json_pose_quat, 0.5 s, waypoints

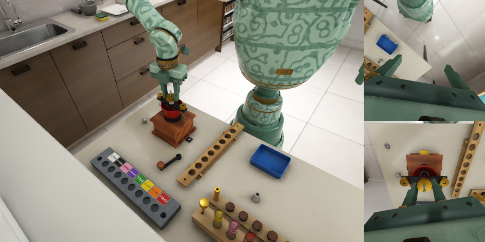R 311 -406 182, 0 0 -100, 33 95 0, 35. L 363 180 308, 0 1 -100, 0 100 1, 110. Base. Camera 917 -271 654, -71 -12 -70, -13 99 -4
{"right": {"position": [0.311, -0.406, 0.182], "rotation": [0.002, -0.165, -0.986, 0.000], "gripper": 0.035}, "left": {"position": [0.363, 0.180, 0.308], "rotation": [0.001, 0.000, -1.000, -0.003], "gripper": 0.110}, "base": [0.000, 0.000, 0.000]}

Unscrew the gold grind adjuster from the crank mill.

{"right": {"position": [0.311, -0.407, 0.186], "rotation": [0.001, 0.385, -0.923, 0.003], "gripper": 0.025}, "left": {"position": [0.362, 0.181, 0.308]}}
